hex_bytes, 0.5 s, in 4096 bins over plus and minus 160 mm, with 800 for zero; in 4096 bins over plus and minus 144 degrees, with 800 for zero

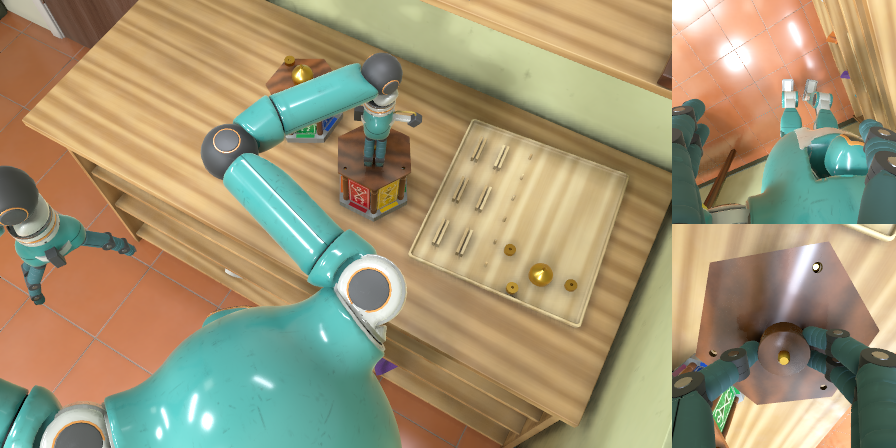R 46 1093 725, -3 100 0, -11 0 -99, 35, tips 0 -28 145, 12 23 146, -12 25 147. L -421 881 371, 0 100 0, 88 0 47, 126, tips 0 75 145, 12 -74 147, -12 -74 147. Base. Camera 1257, -3 89 45, 100 3 0

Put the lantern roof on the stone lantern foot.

80A7FE88F800800800D7A800800800800800800800800800800800800800800800000800800800800800800800800800800800800
